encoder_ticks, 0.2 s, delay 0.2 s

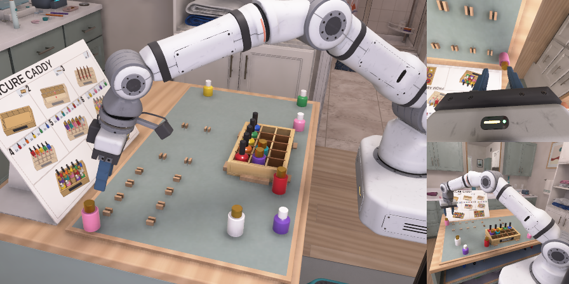R joints -35 52 56 -7 58 25, 696 415 123, 27 6 -96, -23 97 0, 41. Torso joints 522. Base. Camera 336 1026 601, 20 -84 -50, -97 -25 4
1652,2640,2682,1971,2703,2328,41,522,0,0,2048

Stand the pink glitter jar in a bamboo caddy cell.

1643,2712,2574,1966,2714,2325,41,522,0,0,2048
